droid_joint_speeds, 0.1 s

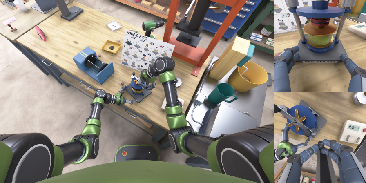R joints -11 8 109 38 -100 122, 492 -70 1093, 0 0 -100, -14 -99 0, 5, tips 0 -11 144, 12 14 147, -12 8 144. L joints 1 5 66 66 -88 -6, 527 32 934, 56 -70 -45, -80 -60 -7, 109, tips 0 63 145, 12 -63 147, -12 -63 146. Torso joints 816. Base. Camera 93 -2 1802, 46 -1 -89, -2 -100 0

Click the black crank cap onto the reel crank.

[-0.12, 0.60, -0.66, 0.14, -0.25, -0.38, 1.00, 0.000, 0.000, 0.000, 0.000, 0.000, 0.000, 0.000, 0.000, 0.000, 0.00, 0.00, 0.00, 0.00, 0.00, 0.00, 0.13, 0.000, 0.000, 0.000, 0.000, 0.000, 0.000, 0.000, 0.000, 0.000, 0.000, 0.000, 0.000, 0.00]
